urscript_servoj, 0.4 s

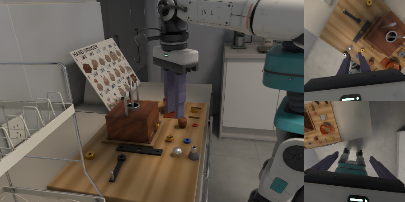R joints 128 13 -84 99 -51 97 -90, 305 7 347, 0 0 -100, 0 -100 0, 128. L joints 87 109 -80 121 94 -95 -102, 263 499 147, 0 0 -100, 91 -40 0, 31. Torso joints 394. Base. Camera -36 998 415, 56 -74 -38, -81 -58 -5
servoj([2.2315, 0.2222, -1.4729, 1.7228, -0.8902, 1.6887, -1.5655]) # right
rq_move(0) # right
servoj([1.5181, 1.9076, -1.4000, 2.1098, 1.6451, -1.6638, -1.7803]) # left
rq_move(193) # left
set_torso([0.394])
set_base([0.000, 0.000, 0.0000])

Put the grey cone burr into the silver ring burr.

servoj([2.2243, 0.2233, -1.4791, 1.7355, -0.8984, 1.6775, -1.5612]) # right
servoj([1.5066, 2.1162, -1.5921, 2.2148, 1.5562, -1.4866, -1.8593]) # left
set_torso([0.399])
